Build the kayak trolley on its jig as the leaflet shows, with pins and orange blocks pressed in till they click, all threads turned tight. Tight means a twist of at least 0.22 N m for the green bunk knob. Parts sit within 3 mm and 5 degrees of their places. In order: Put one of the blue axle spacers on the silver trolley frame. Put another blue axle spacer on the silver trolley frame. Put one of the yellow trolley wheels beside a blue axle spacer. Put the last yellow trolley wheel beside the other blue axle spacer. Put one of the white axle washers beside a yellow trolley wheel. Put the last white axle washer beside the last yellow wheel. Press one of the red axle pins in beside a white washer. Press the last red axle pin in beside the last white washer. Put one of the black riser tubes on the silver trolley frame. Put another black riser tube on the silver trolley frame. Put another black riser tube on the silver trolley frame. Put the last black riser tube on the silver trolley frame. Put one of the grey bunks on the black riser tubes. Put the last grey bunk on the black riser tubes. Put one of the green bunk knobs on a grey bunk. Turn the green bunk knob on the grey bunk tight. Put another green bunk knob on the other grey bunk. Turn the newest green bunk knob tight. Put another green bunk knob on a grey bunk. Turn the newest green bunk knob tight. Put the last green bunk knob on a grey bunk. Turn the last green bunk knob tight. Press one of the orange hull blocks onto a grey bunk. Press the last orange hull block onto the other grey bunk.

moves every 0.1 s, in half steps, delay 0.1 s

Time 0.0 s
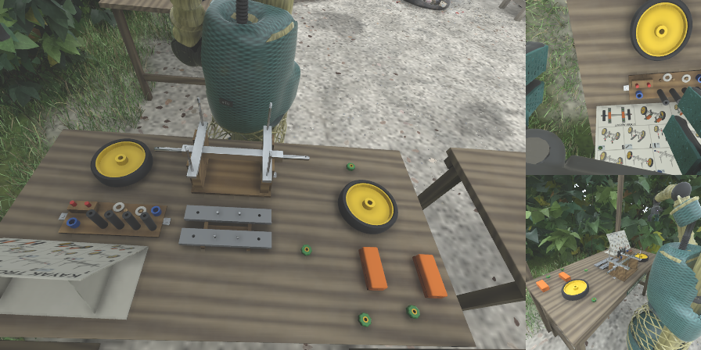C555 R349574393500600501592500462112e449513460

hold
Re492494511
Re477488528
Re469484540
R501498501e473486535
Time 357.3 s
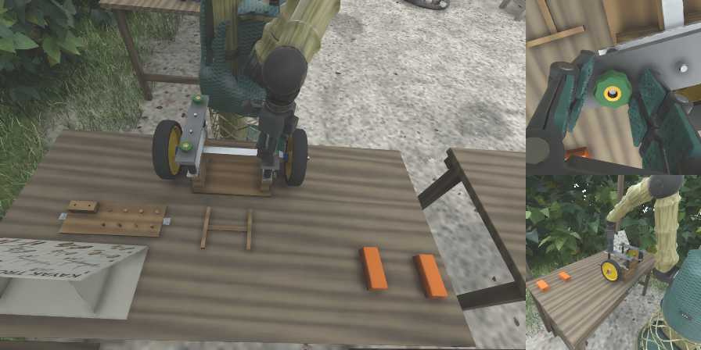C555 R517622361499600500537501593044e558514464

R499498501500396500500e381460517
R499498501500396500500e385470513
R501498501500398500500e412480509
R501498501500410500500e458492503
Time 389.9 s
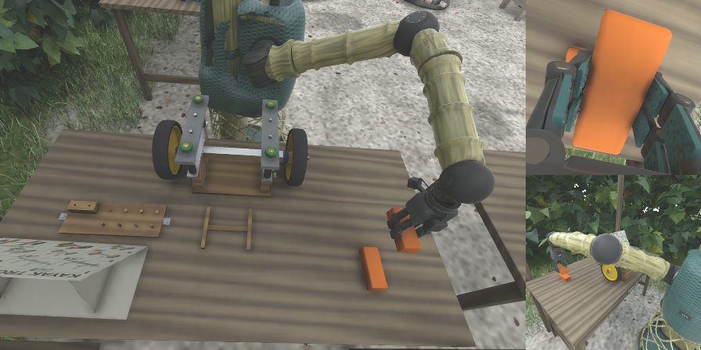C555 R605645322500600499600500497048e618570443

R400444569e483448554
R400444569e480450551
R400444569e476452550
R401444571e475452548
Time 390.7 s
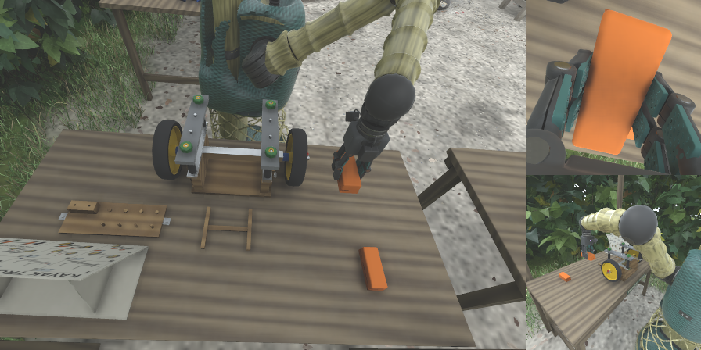C555 R562621353500600499600500497048e607548465

R397460572e468460538
R395466574e465462535
R395470574e463462534
R400476569e465466530
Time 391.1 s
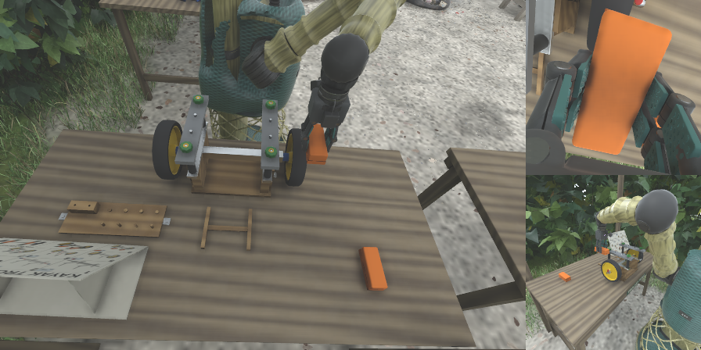C555 R540614369500600499600500497048e599539474

R407482565e466470523
R421490554503498503500e472476517
R438496542e477482511
R456504530e487488507
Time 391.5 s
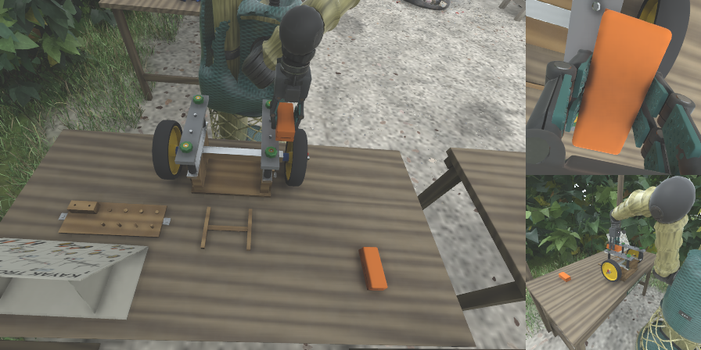C555 R522610383500600500600500498048e592533478

R472510520e493494501
R484514510e500498497
R494514503e503502497
R500512500e503502497
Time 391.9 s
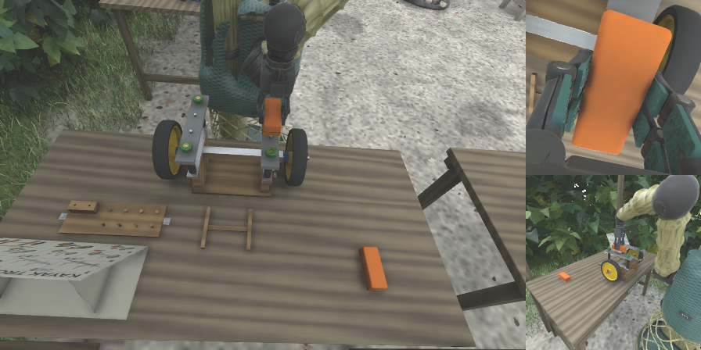C555 R516613386500600501600500498048e591532478

R501508501e503502497
hold
hold
hold
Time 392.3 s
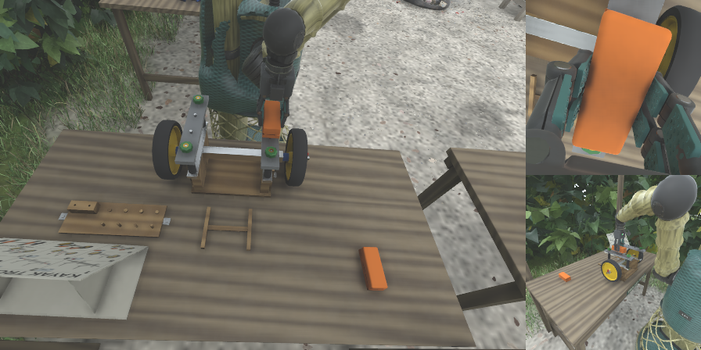C555 R517615386499600501600501498048e592532477

hold
hold
R500500500
hold
R500500500
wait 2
R500502500
R500504500
R501510501
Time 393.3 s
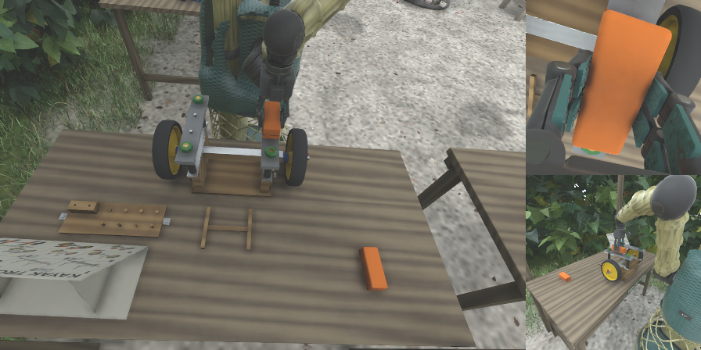C555 R517616386499600501600501498048e592532477

R501514501
R501514501
R500514500
R500514500
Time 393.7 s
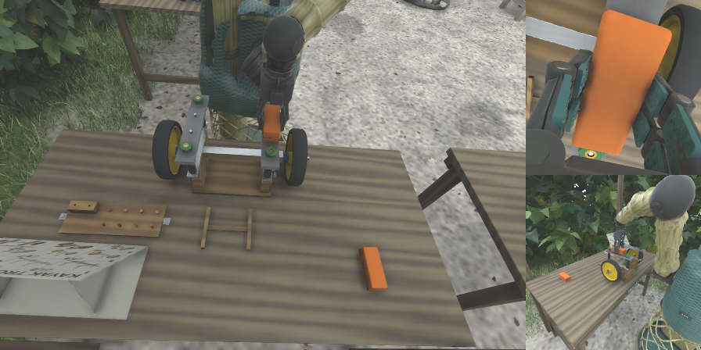C555 R517619386499600501600501498048e592533476

R499514501
R499516501
R500518500e506504492
R500524500e507506490
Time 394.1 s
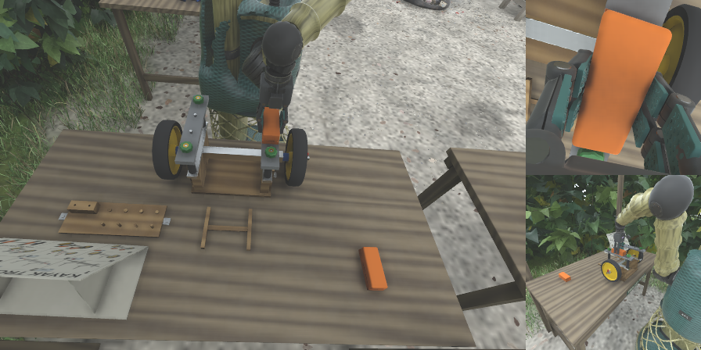C555 R517621386499600500600501498048e592533475

R500532500500500500500e506506489
R500536500
R500538500
hold
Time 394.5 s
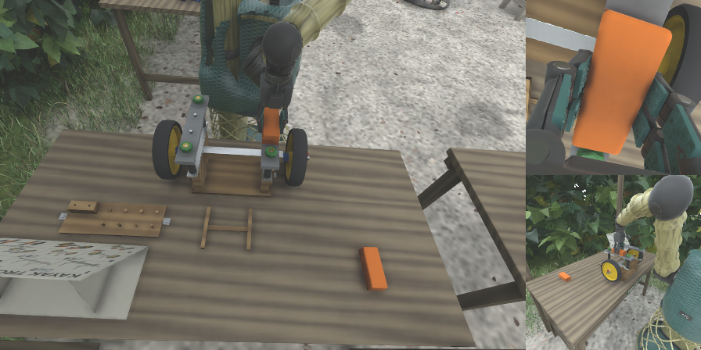C555 R517621386499600500600501498048e592533475

R500536500
R500528500
R500522500
R500512500
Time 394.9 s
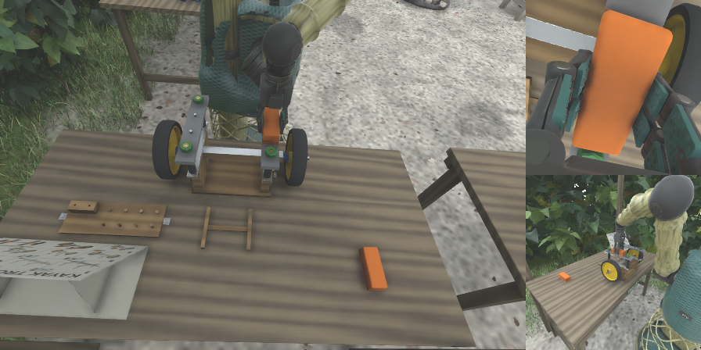C555 R517621386499600499600501498048e592533475

R500504500
R500500500
R500496500
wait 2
R500498500500500500500
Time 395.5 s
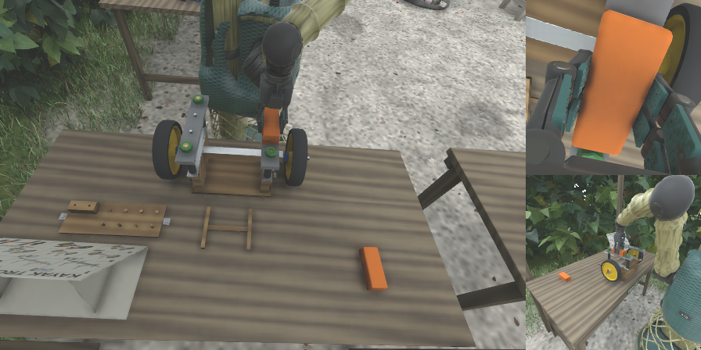C555 R517621386499600499600501498048e592533476

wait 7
R500500500500500500515
hold
hold
hold
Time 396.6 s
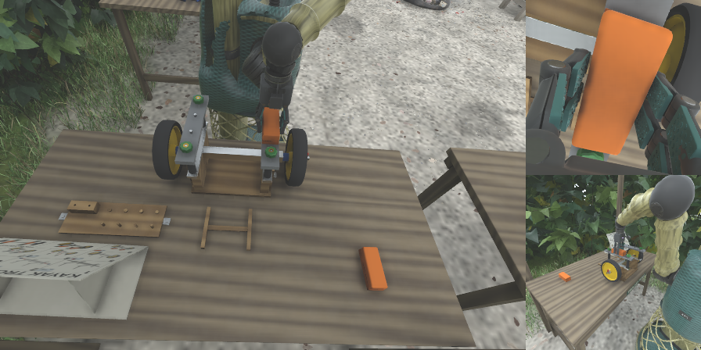C555 R517621386499600499600501498063e592533476

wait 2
R500492500
R500482500503500500500
R500472500
R501466499500498500500
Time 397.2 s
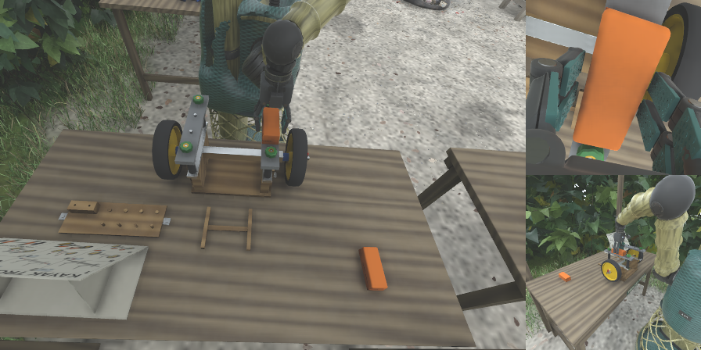C555 R517619386499600501600501498063e591532477

R516462490500490500500e497498514
R531462480500482500500e497498514
R554470466500468500500e493494513
R571476452500454500500e487490507
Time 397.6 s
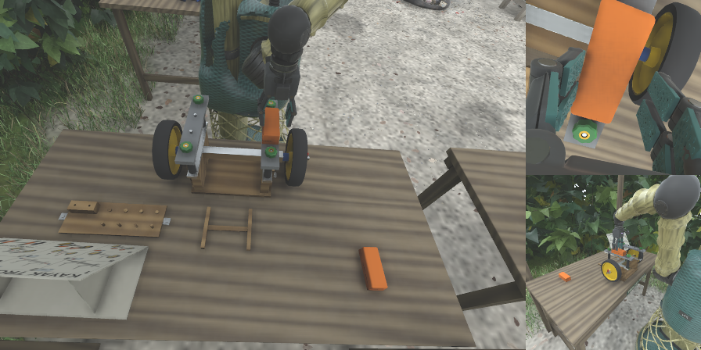C555 R523610381499600500599501512063e590531480

R590480438500442500500e483488497
R606486428499434499500e480486489
R613488424499430499500e479484479
R612488425499430499500e476484467
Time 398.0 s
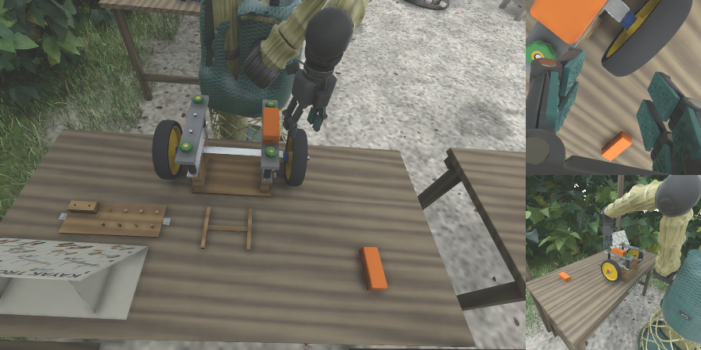C555 R542607368498600500586501551063e587529477

R612488425500428497500e476484459
R614488422500428497500e476486451
R614488422499428499500e476490442
R613488424497428497500e477494438
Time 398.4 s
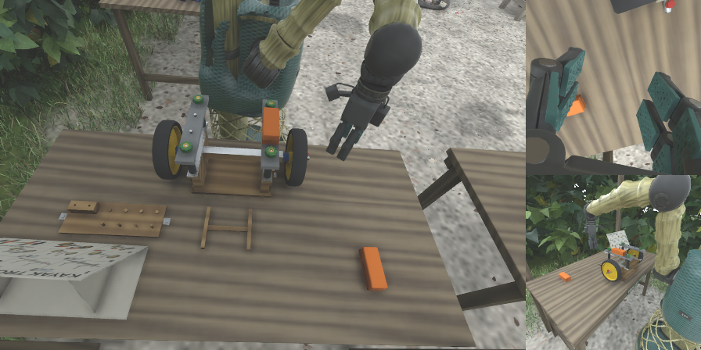C555 R569604349498600501542500591063e582526467

R613494429499428496500e480498435
R613502438500430497500e486502435
R613516452499430499500e493506442
R613528469497428497500e499510453
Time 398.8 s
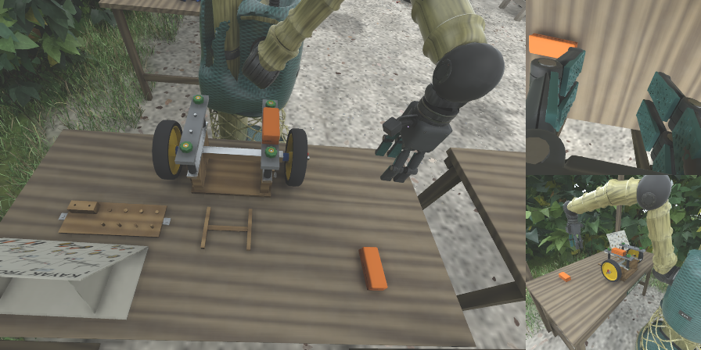C555 R590604336498600500496500600063e580527453

R612542490499428499500e503512463
R613554506500430497500e508514472
R612566515500430497500e513516476
R612574524500430497500e517520477
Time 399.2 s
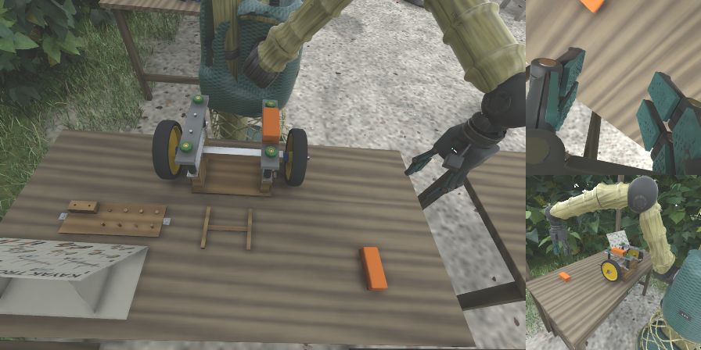C555 R615614334499600500446499584063e582531446

R612578527500430497500e521524476
R612578527499428499500e525528472
R612576527499428499500e528532469
R613576528501430499500e530538465
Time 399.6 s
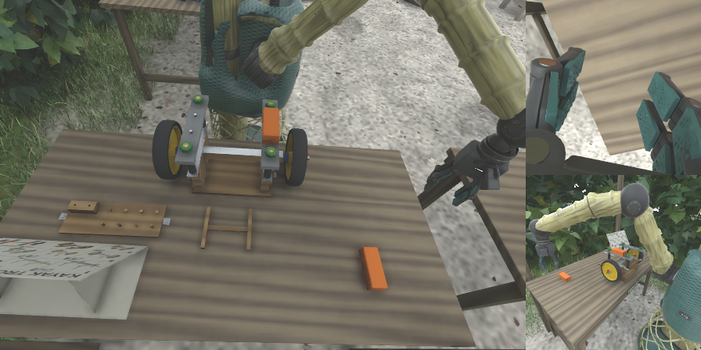C555 R639630339498600499410499544063e588537440

R612576527501430499500e534544463
R612576527500430497500e537548463
R605574525500434497500e535550465
R592564524500442497500e534550469
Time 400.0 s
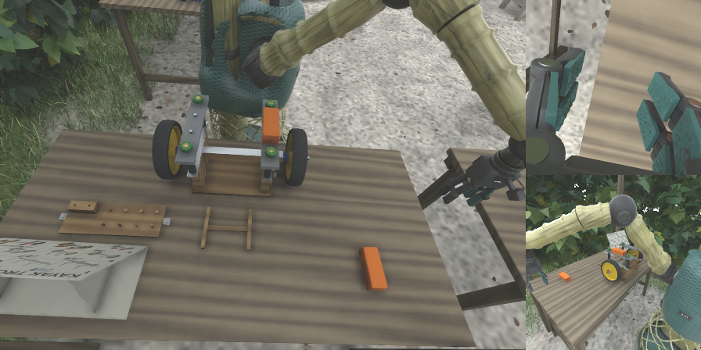C555 R663646344499600500400499494063e596548432

R568548517500456497500
R541530510500472497500
R517512506
hold
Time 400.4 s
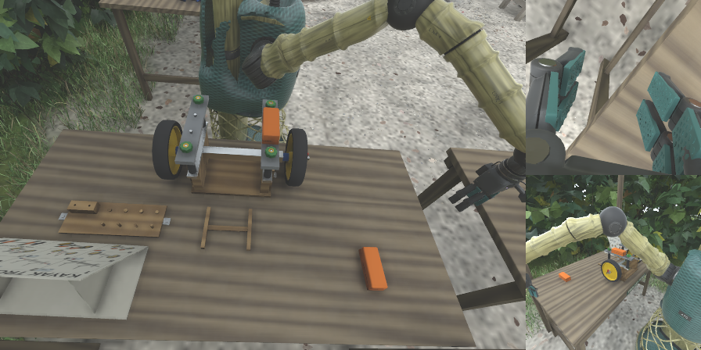C555 R676655347499600500406499466063e600554429

R501500501500500500500
R500500500
hold
hold
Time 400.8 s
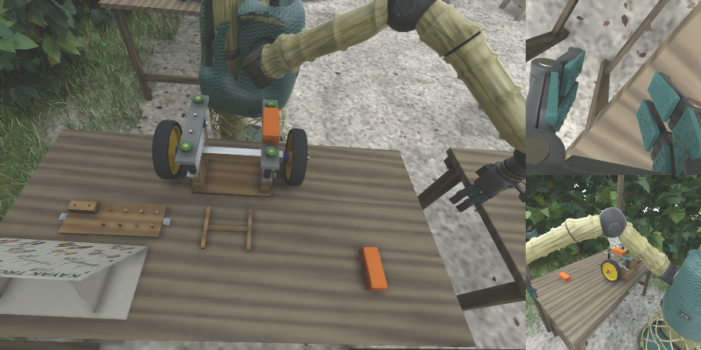C555 R677656347499600500406499466063e600554429

hold
B500500496
B500500484
B500500467
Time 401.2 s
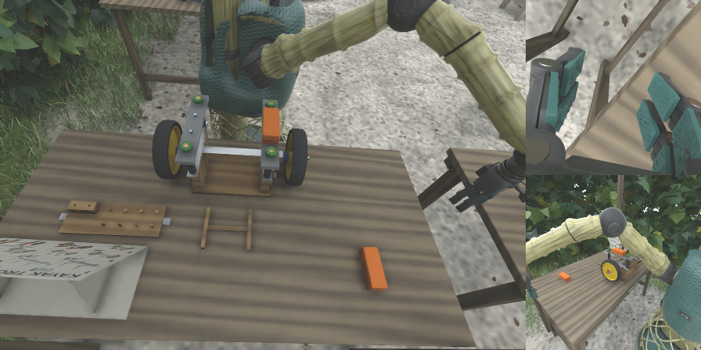C555 R675656345499600500406499467063e598554427

R494498497 B500500452
R493498496 B500500441
B500500435
B500500434
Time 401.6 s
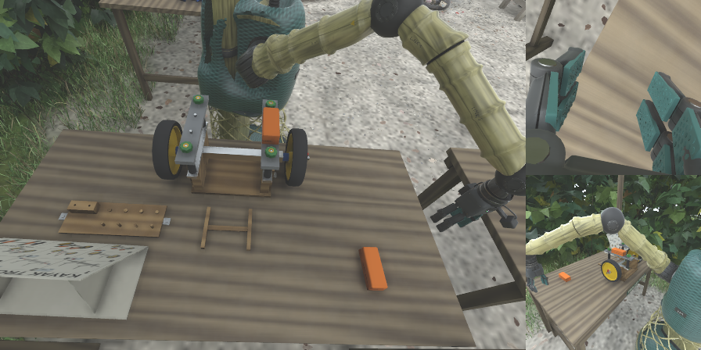C555 R637656318499600500401499484063e577554414

B500500439
B500500447
B500500461
R503498503 B500500478
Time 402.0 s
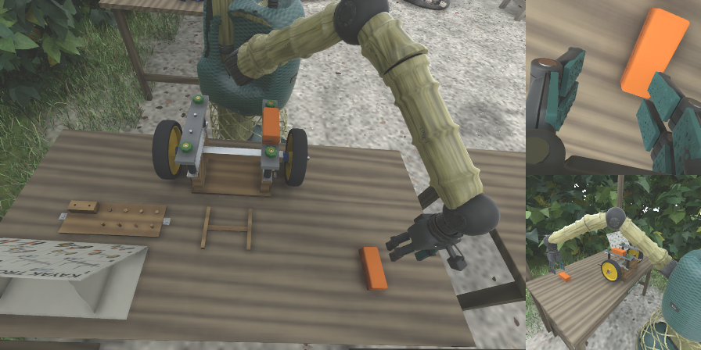C555 R603655302500600500400500499063e556554404

R506498503
R507500504
hold
hold
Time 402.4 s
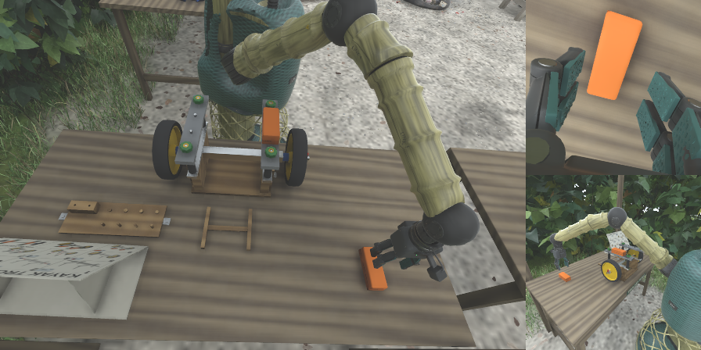C555 R598656300500600500400500501063e555554404

R500498500
hold
hold
hold
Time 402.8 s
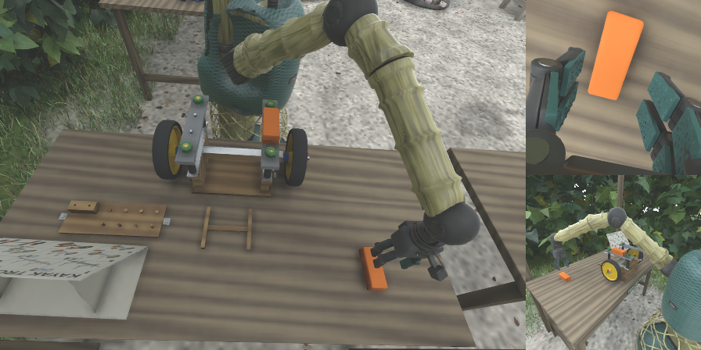C555 R599656300499600500400499501063e555554404

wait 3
R499496501
R499498501
R499502501
R501510501
R501516501
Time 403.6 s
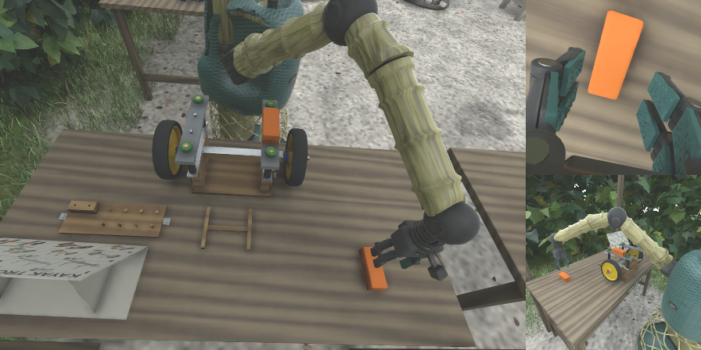C555 R598656300499600500400499501063e555554404

R500524500
R499528501
R499532501
R501530501
